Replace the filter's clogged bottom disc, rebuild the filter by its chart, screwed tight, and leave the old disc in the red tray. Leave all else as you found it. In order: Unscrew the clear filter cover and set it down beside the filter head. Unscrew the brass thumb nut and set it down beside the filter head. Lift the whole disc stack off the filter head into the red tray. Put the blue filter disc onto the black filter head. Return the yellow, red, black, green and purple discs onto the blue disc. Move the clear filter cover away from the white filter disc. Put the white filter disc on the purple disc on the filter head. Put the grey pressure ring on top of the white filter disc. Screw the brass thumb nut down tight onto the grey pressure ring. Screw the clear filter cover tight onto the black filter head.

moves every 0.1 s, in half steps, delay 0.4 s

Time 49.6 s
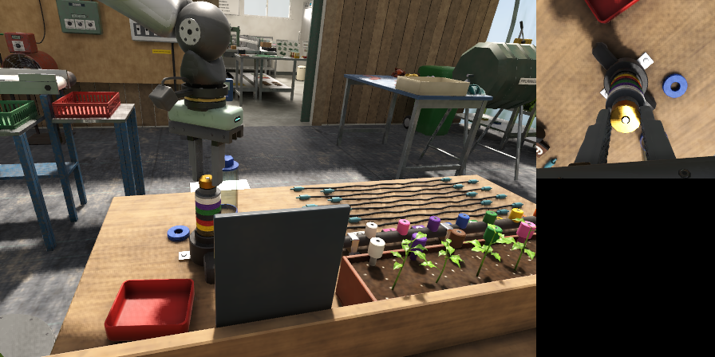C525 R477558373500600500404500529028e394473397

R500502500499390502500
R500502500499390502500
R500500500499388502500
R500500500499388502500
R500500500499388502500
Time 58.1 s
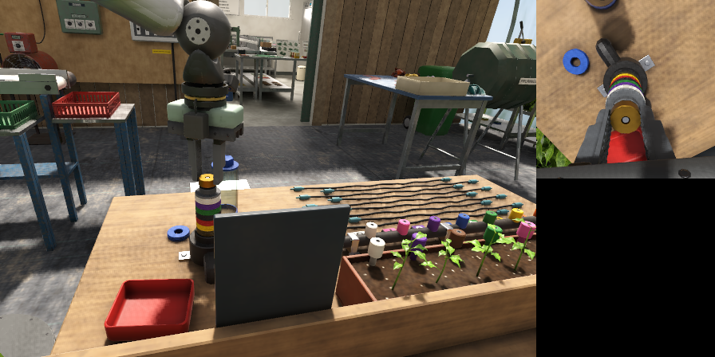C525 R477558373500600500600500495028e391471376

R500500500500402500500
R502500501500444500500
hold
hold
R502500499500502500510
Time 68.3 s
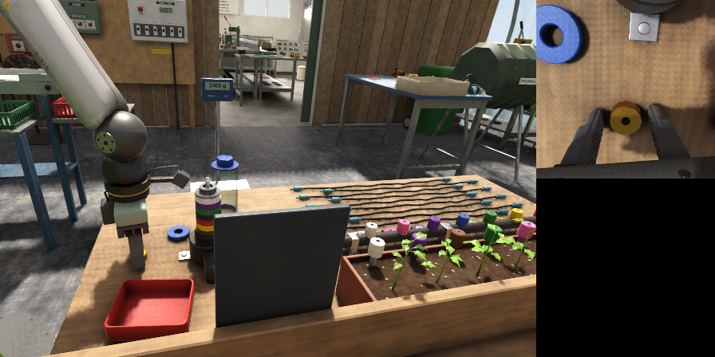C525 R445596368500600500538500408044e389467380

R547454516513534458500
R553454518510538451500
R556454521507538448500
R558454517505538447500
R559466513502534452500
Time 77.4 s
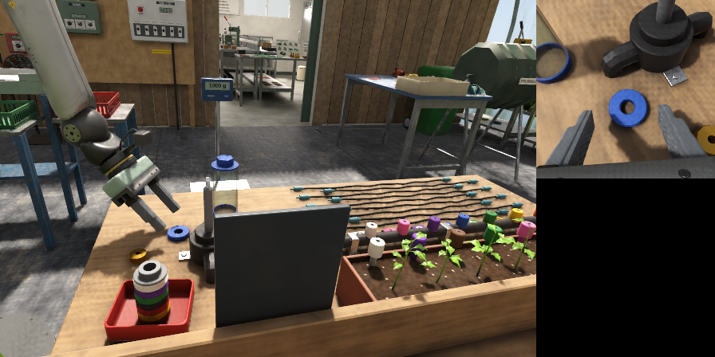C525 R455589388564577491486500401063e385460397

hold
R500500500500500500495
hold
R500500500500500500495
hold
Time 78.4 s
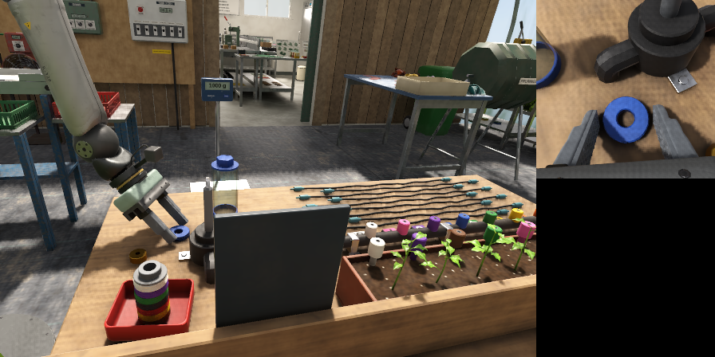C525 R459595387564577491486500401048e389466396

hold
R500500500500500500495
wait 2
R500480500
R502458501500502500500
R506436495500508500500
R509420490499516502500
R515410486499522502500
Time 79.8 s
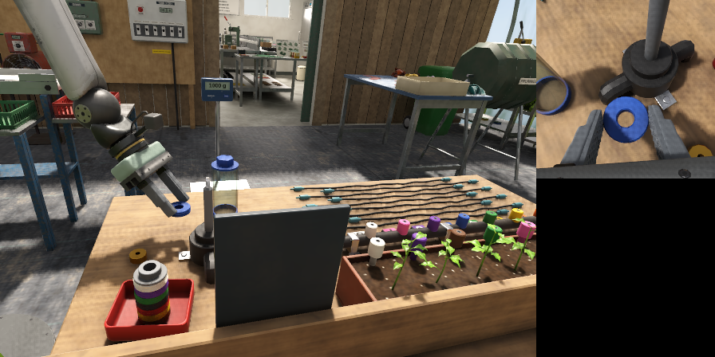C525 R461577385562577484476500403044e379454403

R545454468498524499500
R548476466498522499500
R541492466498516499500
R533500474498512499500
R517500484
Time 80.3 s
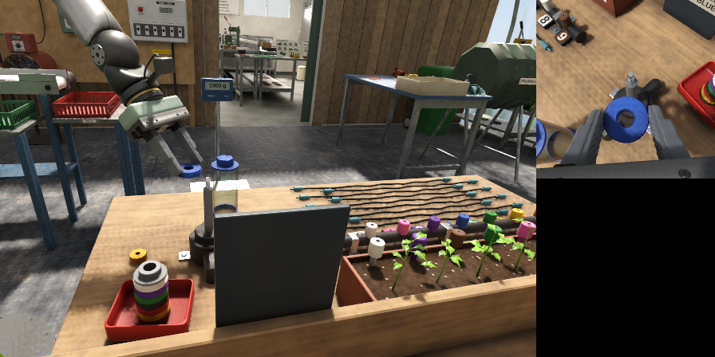C525 R470552379555577468450500413044e372454429

R506502495
hold
hold
R496512501
R493524502502500499500
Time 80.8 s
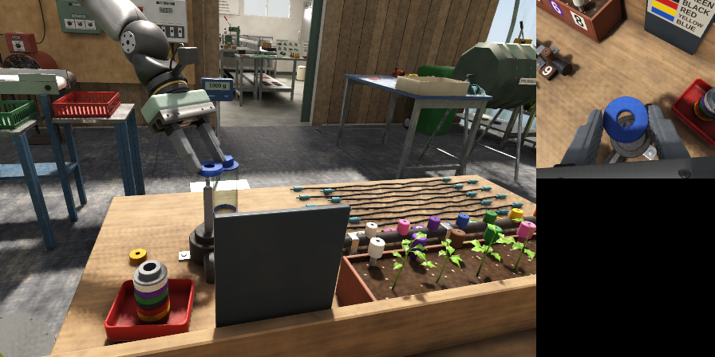C525 R478551373551577461441499420044e378463432

R496530501
R500530500
R501532502
R500534500
R498542499
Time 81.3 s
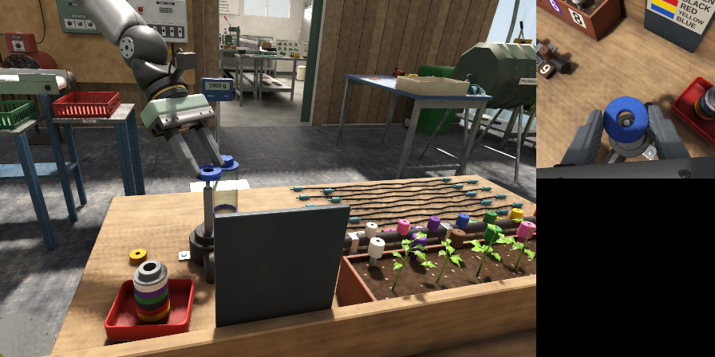C525 R477554373552577462440500420044e379463431

R499552502
R500554500
R500554500
R500550500
R500544500
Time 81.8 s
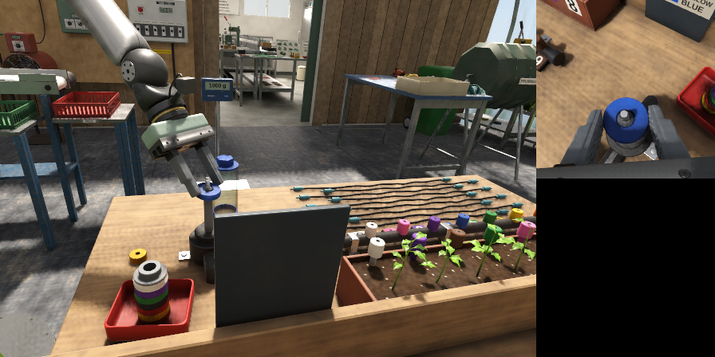C525 R477565373552577462440500420044e383468430

R500532500
R500524500
R500512500
hold
hold
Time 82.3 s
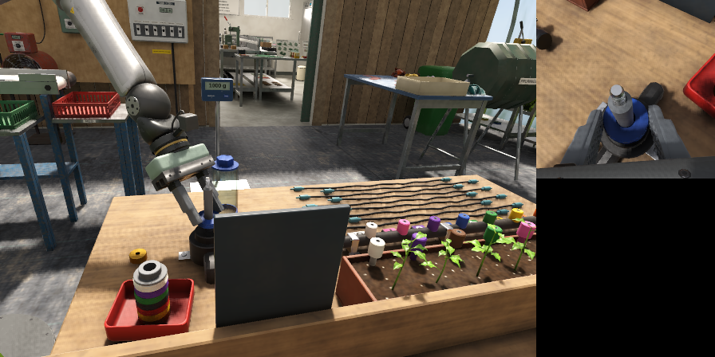C525 R477578373552577462440500420044e388474428

R500500500499500502512
hold
hold
hold
R494492505
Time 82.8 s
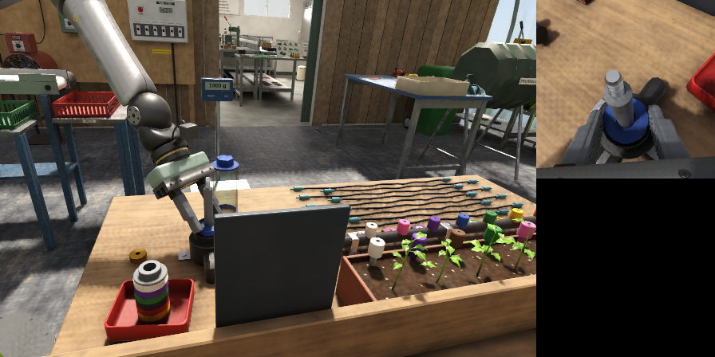C525 R477580373552577462440500420055e388475428

R481478513
R466470515501502498500
R450470508500506500500
R435482487500514500500
R425500463500524500500
R431516436500530500500
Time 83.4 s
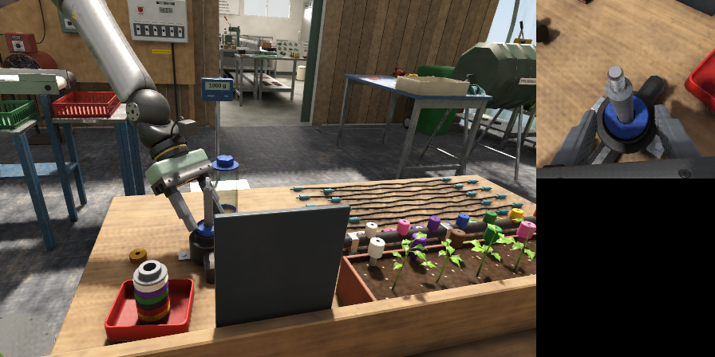C525 R476578374551577462440500420056e386473430

R449520418500534500500
R473520409499534502500
R499518412499530502500
R513514422500524500500
R513508443500518500500
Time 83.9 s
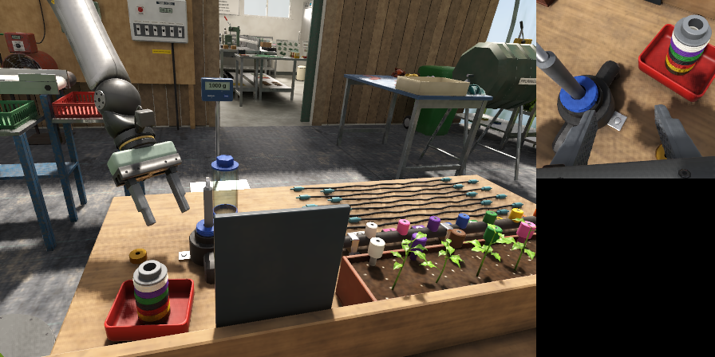C525 R457576365544577453426501433056e382469434

R508504467500510500500
R504502487
R501500496
hold
hold
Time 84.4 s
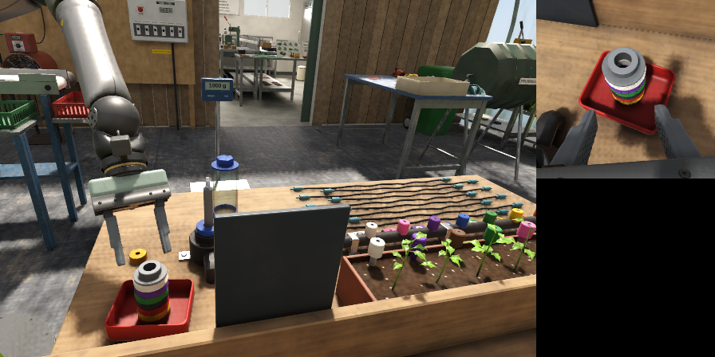C525 R457580345531577444412500452056e390482432

R508514486
R517528472
R519536464
R518536468
R517534472498500499500
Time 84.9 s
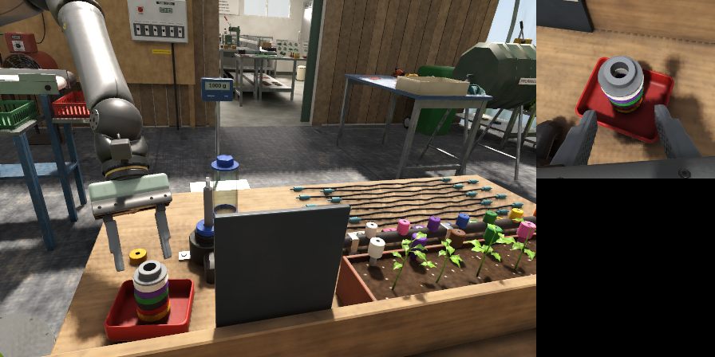C525 R458580344531577444412500452056e391483431

R513526479
R505514491
hold
R500500500
R500498500500500500495
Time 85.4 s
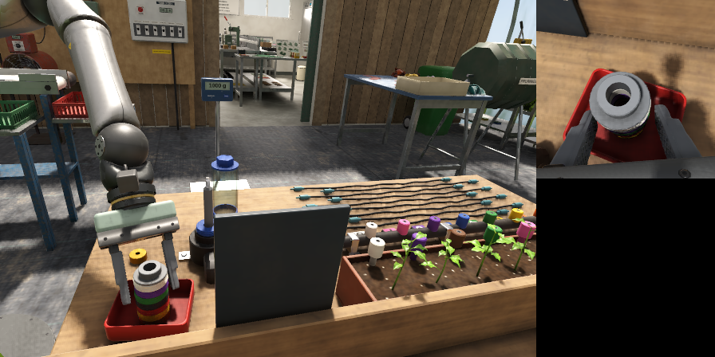C525 R462589336531577443412500452056e396490424

hold
R500500500500500500495
hold
R500500500500500500495
hold
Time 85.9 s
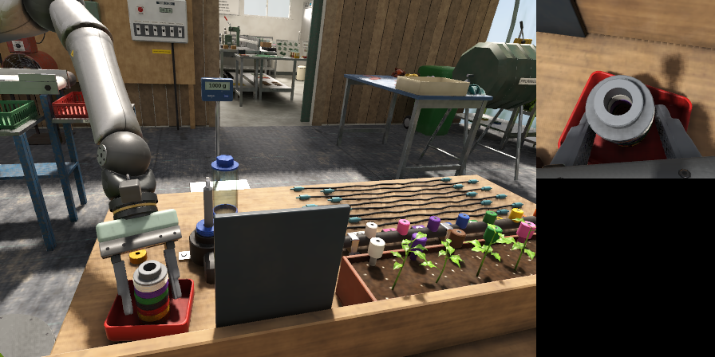C525 R463590335531576443412500452051e397491423

R500500500500500500495
hold
R500500500500500500495
hold
hold
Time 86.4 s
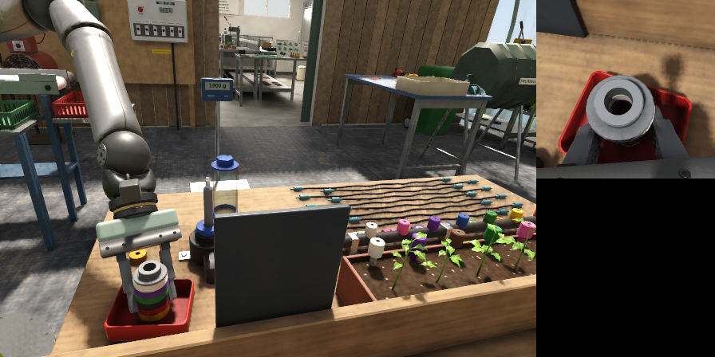C525 R463590335531576443412500452041e397491423

R500482500
R500460500
R503446505500498500500
R506440514500496500500
R512436529500490500500
R516434544500484500500
R521436554500480500500
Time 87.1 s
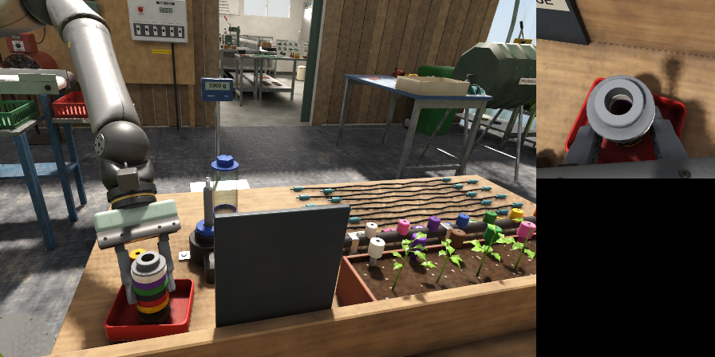C525 R463583335531576444413500452042e395487423

R525436557500480500500
R524438559500480500500
R522438559500478500500
R524440559500478500500
R525446562500480500500
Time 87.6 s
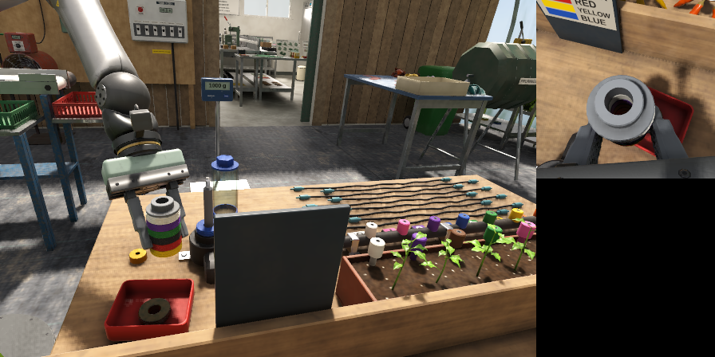C525 R468566347539576449421500439042e387473428

R525462564500480500500
R525478564500482500500
R520492552500486500500
R515500540500490500500
R509500519500494500500
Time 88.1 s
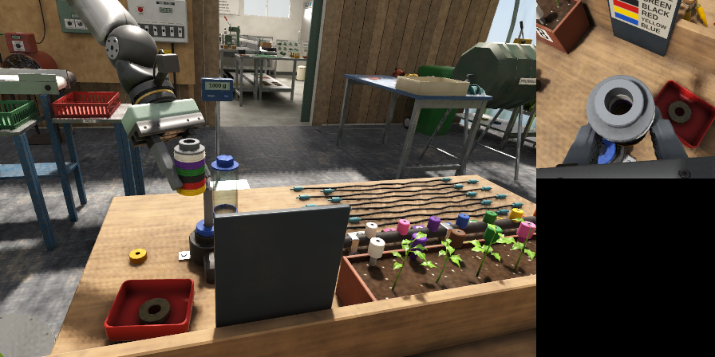C525 R475551364548576458434500425042e379462430

R503500505
hold
hold
R501514498
R501528496
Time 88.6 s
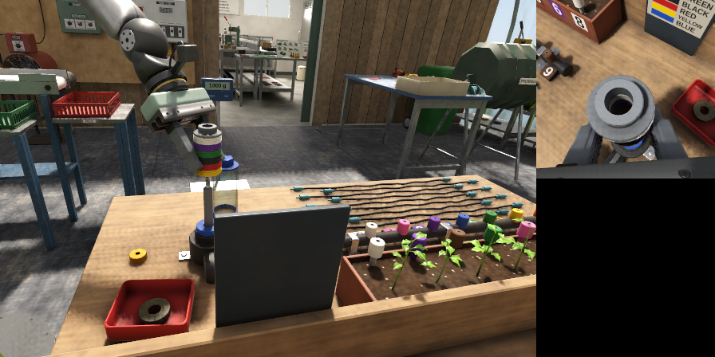C525 R478550373552577462441499419042e377462432

R503534497
R500534500
R500536500
R500540500
R500552500
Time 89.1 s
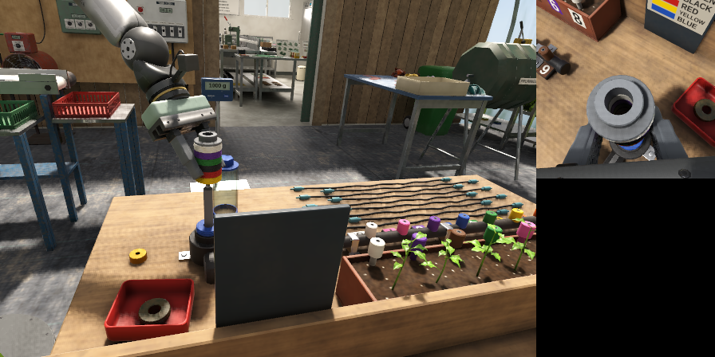C525 R478555372552577462441500420042e379464431

R500556500
R502566501502500501500
R500554500
R500552500
R500528500
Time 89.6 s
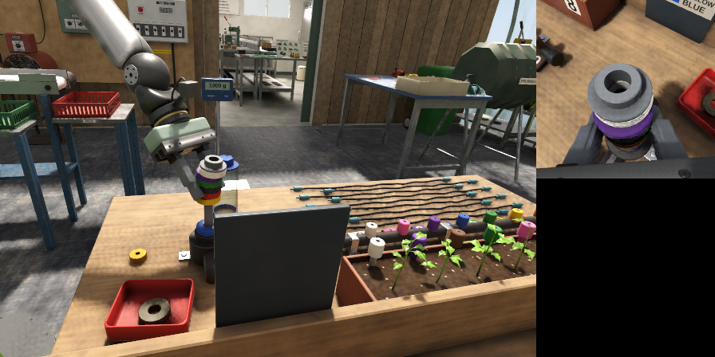C525 R478567372552576461441499420042e384469430

R500512500
hold
hold
hold
hold
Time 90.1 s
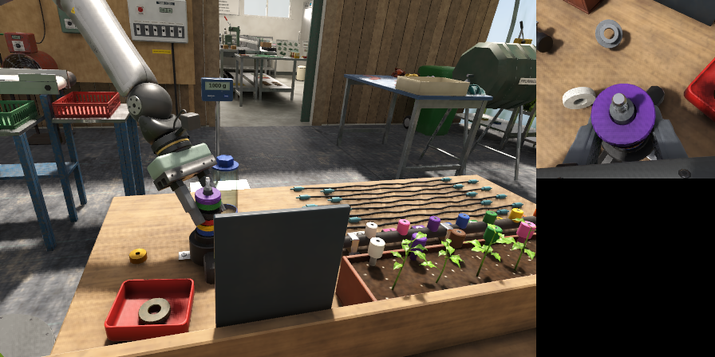C525 R478576372552576462441500420042e387473428

hold
hold
hold
hold
hold
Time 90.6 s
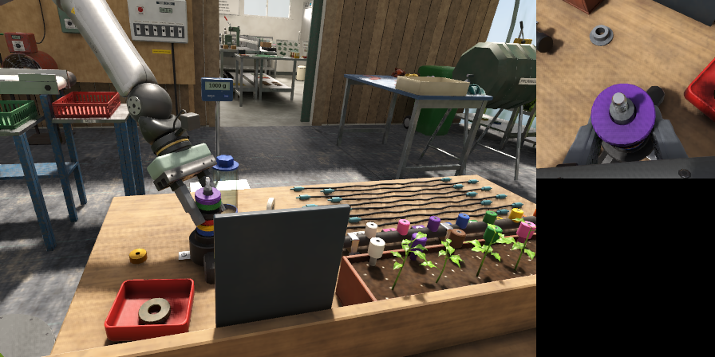C525 R478576372552576462441500420042e387473428

hold
hold
hold
hold
hold
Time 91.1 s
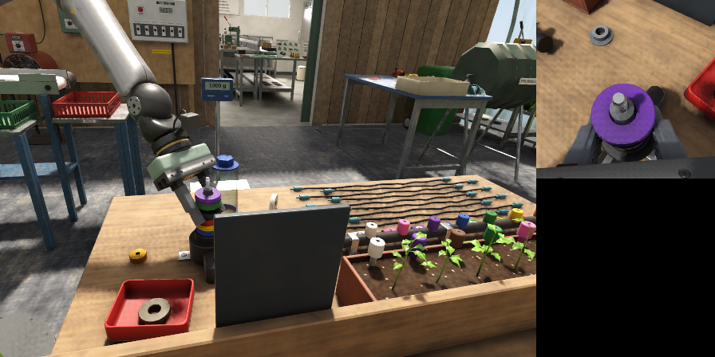C525 R478576372552576462441500420042e387473428

R500500500500500500500
hold
hold
hold
R500500500
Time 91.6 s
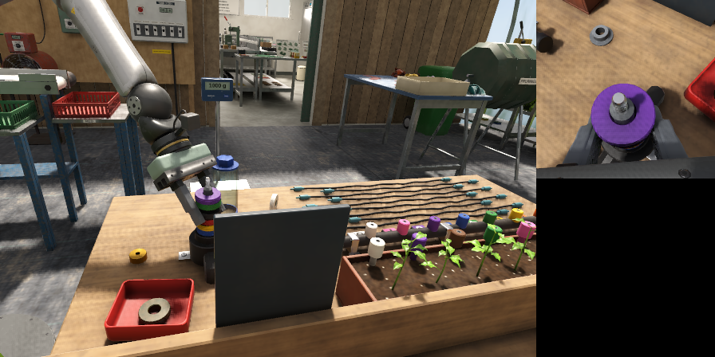C525 R478576372552576462441500420041e387473428

hold
hold
hold
R500500500500500500515
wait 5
R486494511
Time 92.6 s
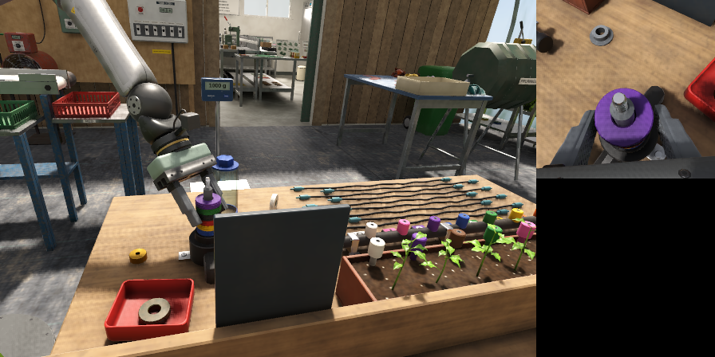C525 R478576372552576462441500420056e387473428

R470484524501500502500
R460468536503496505500
R460456544506492508500
R472448560515480521500
R486442575520468537500
R503444580522462546500
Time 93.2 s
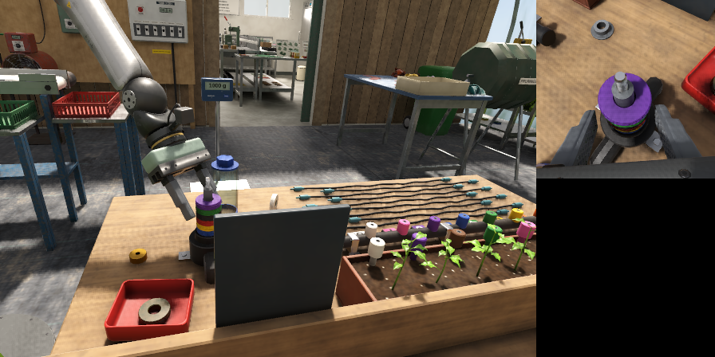C525 R473572377551578463442500419056e382468431

R516450586521460550500
R531462584518460551500
R538476576515462548500
R537490559509470538500
R528496540505480526500
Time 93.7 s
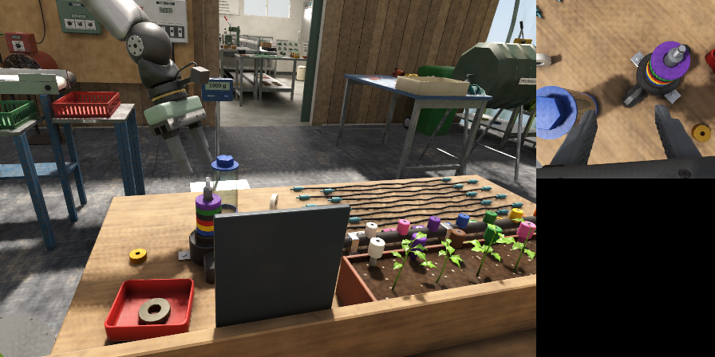C525 R470559395533593487463500407056e376456425

R515500521502490513500
hold
hold
R504512501
R508526500
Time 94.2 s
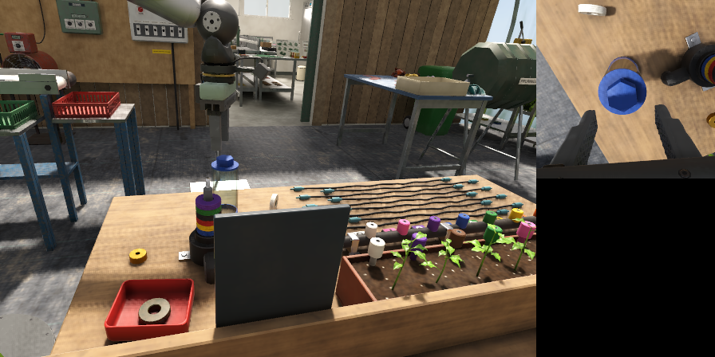C525 R478554411500600500490500400056e391473418

R508534500500498500500
R504532499
R502528501
R500524500
R500514500
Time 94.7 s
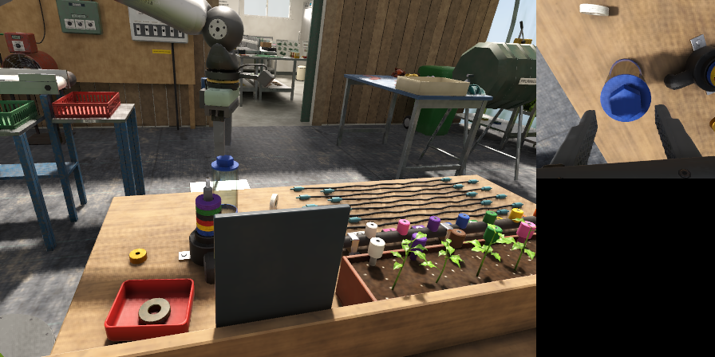C525 R479558411500600500491500400056e392476418

hold
hold
R500500500500500500460
R500500500500500500460
R500500500500500500460
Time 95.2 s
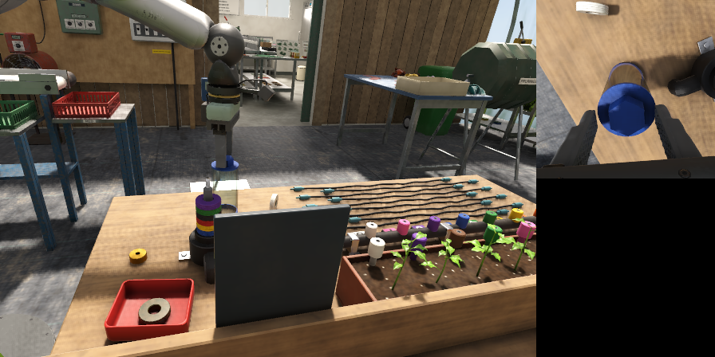C525 R479563411500600500491500400056e393478418

R500500500500500500490
R500500500500500500490
R500500500500500500490
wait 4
R500486500500488500500
R496472499500474500500
R482468499500460500500e481466501
R463474497500448500500e470450504
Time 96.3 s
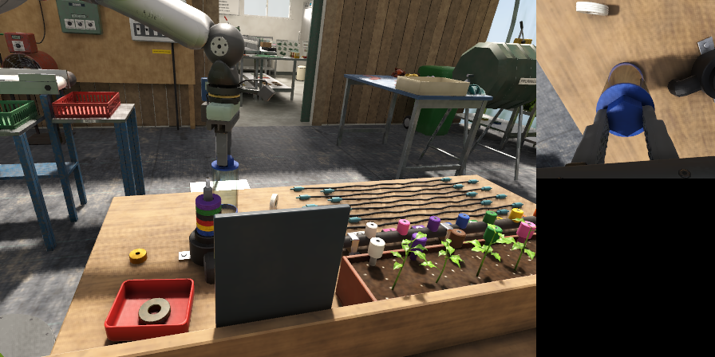C525 R479563411500600500491500400032e393478418

R445482496500440500500
R431494494500438500500
R424500496500438500500
R424500496499438502500
R426500495499438502500
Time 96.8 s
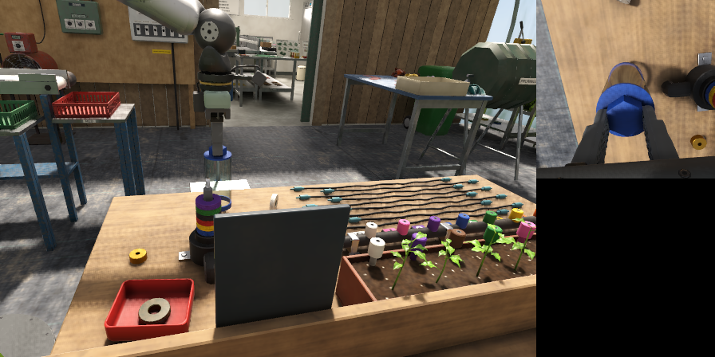C525 R472557410500600500532500405032e387467417

R433504495500440500500
R451514496500446500500
R474524496499456502500
R490528499499474502500
R498524499500490500500
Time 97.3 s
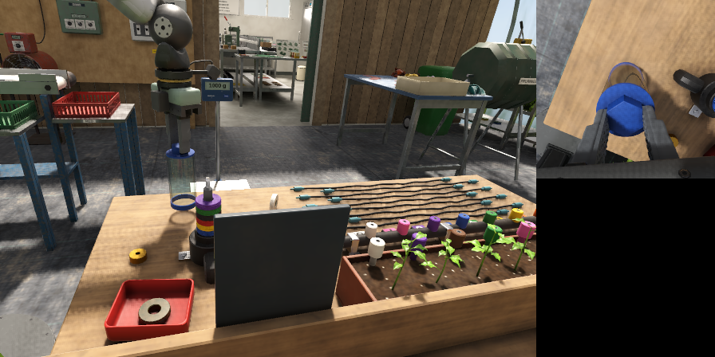C525 R452558409501600500579500439032e375451413

R500514500
hold
R500500500
hold
R500500500500500500518
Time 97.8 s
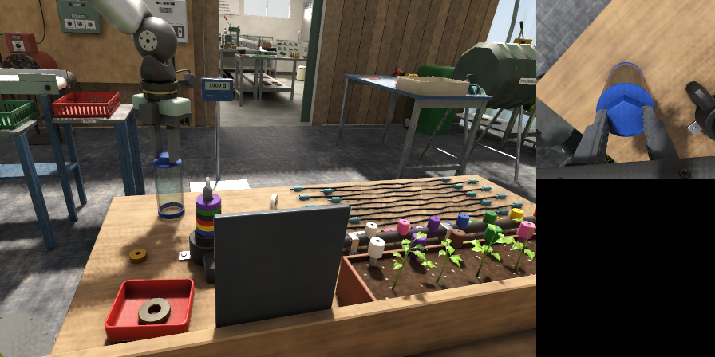C525 R448563409500600500591500458032e376451411

hold
hold
hold
R500498500
R502482501
R504462501500498500520
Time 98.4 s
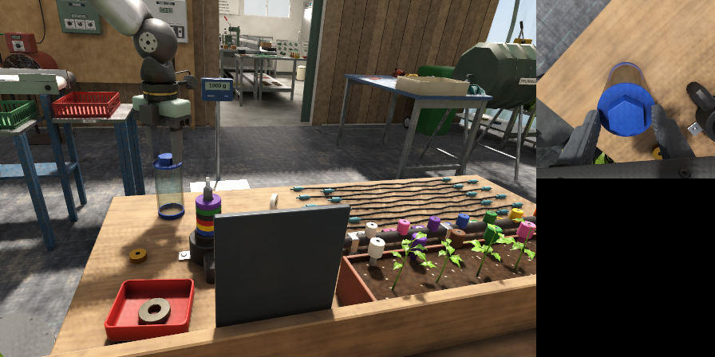C525 R448563409500600500591500458050e376451411

R513454504497490495500
R531460509495478488500e487490509
R557478519491458481500e500504513
R578500525487442475500e515518513
R590514527481436472500
R592518527476434470500
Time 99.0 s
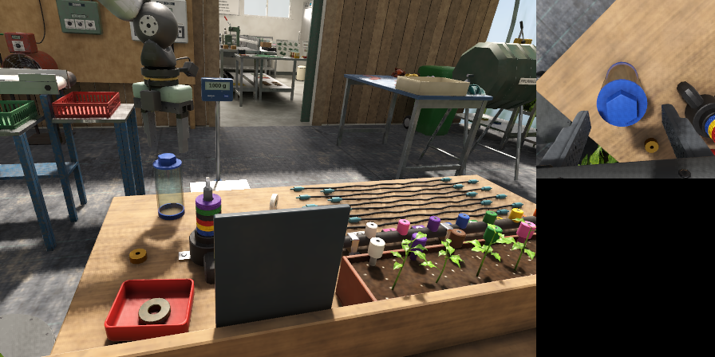C525 R452555410504600499594495465070e372448411

R589526524471432471500
R585534521466434473500
R581544516462436474500
R576552512460438473500
R571558508455442474500
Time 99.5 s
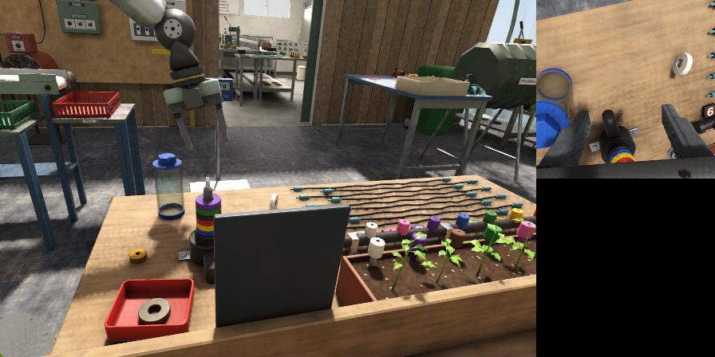C525 R475558416532594491592471527070e379456416

R567560505453446476500
R562562504452450479500
R556558500453454482500
R545544503461466484500
R530530503472478490500
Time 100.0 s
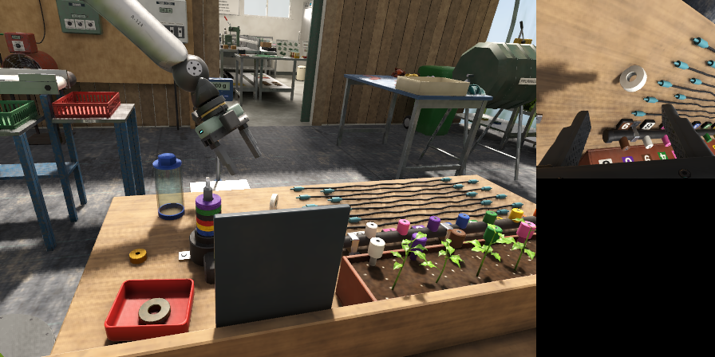C525 R495572420560578482554477581070e387473428

R514514502485490494500
hold
R500500500
R501500498500500500500
R501500498
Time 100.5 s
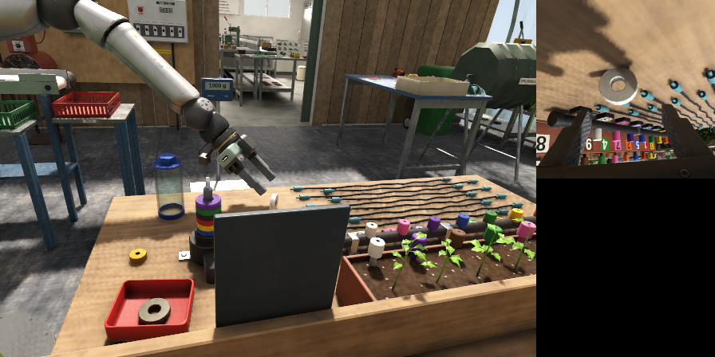C525 R506582420573565479528500596070e389492442

R501502498
R504514495
R507528490500498500500
R510536488
R509536490
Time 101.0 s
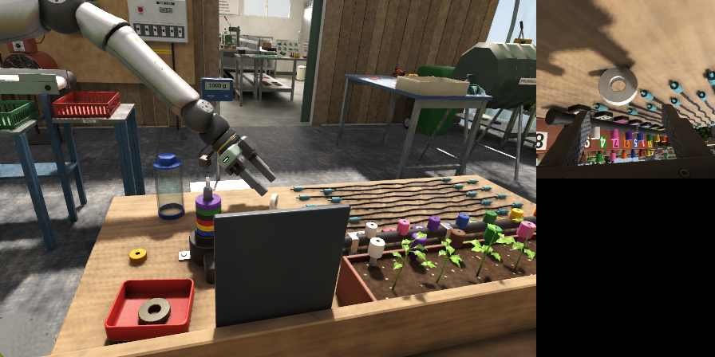C525 R506582420574564479527500596070e389493442

R506532495
R505526497
R502514499
hold
hold
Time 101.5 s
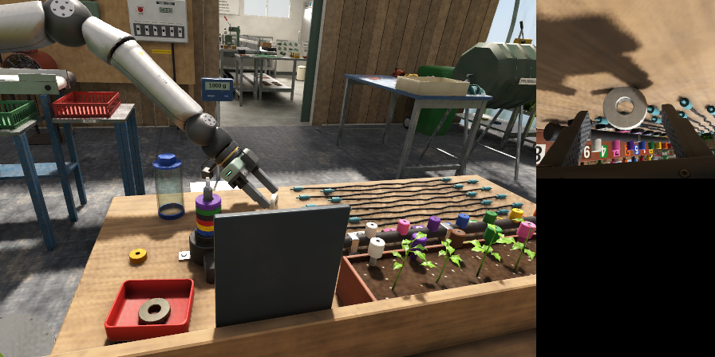C525 R508591418574564480527500596070e392501441

R502500501500500500495
hold
R500500500500500500495
hold
R499498502500500500495
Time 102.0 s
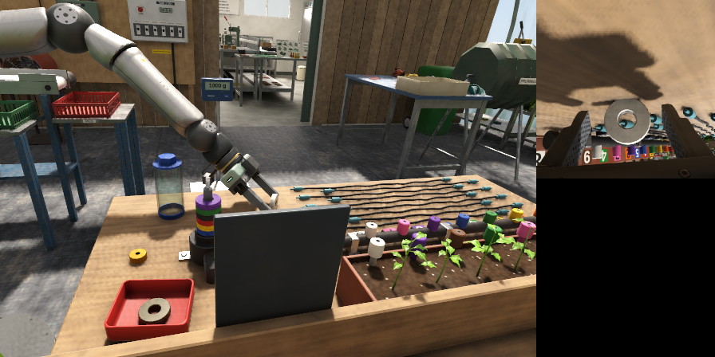C525 R508593418574564480527500596065e392502441

R500500500
R500500500500498500495
hold
R500500500500500500495
hold
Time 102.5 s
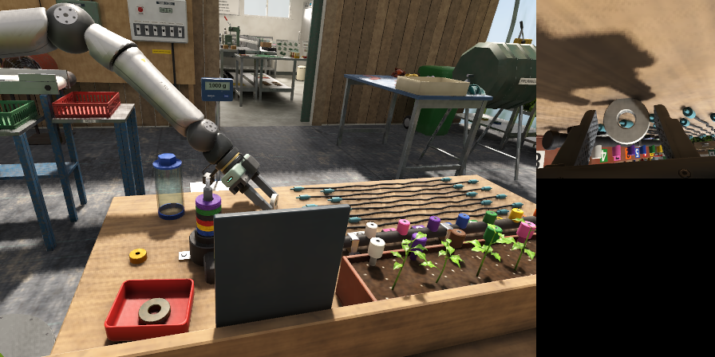C525 R508593418574564480527500596055e392502441

R500500500500500500495
hold
R500500500500500500495
hold
hold
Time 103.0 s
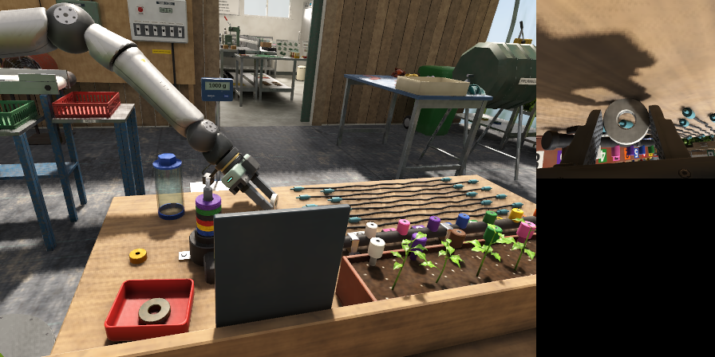C525 R508593418574564480526500597041e392502441

hold
R498478499502502501500
R494456498506506500500
R486446490518516497500
R483446480533528493500
R481450472545538490500
R481456467551544490500
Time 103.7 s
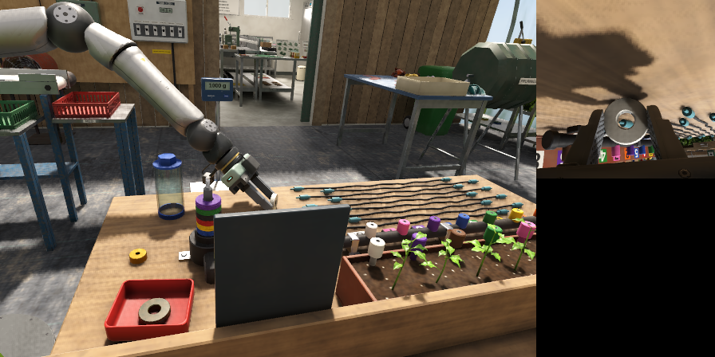C525 R508591418574564480527499596041e392501441

R481462467555546491500
R479462465555548491500
R479462465555548491500
R481462467553548491500
R481462465553548491500
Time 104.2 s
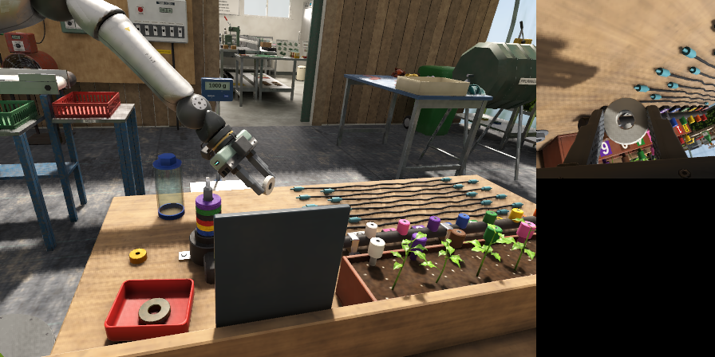C525 R503576411573566481554463576041e389482434

R479462467552548493500
R479462465552550493500
R479462465552550493500
R479464467552550493500
R479464467550550492500
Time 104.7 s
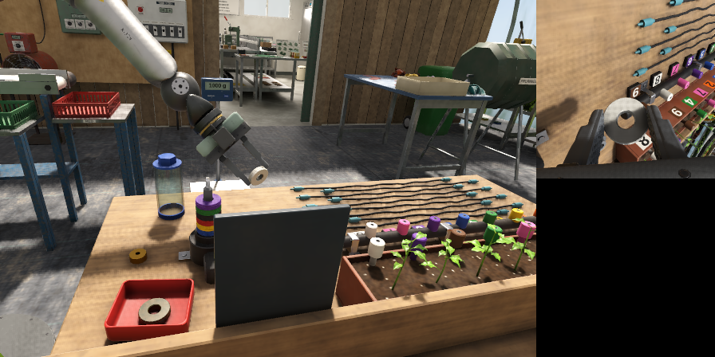C525 R497566401570569483571432517041e386468422

R477468464550552494500
R477472464550552494500
R476478462550552494500
R474484461550552494500
R471490458550552494500
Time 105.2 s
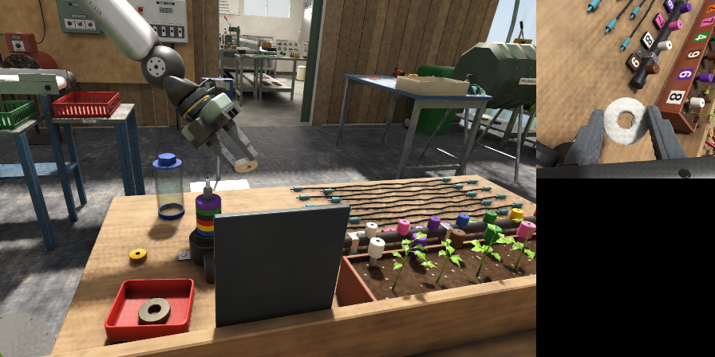C525 R492557393568571485560433456041e382459414

R471492458548552493500
R471498458545550495500
R472502460543548496500
R478504468535538496500
R483504480521526498500
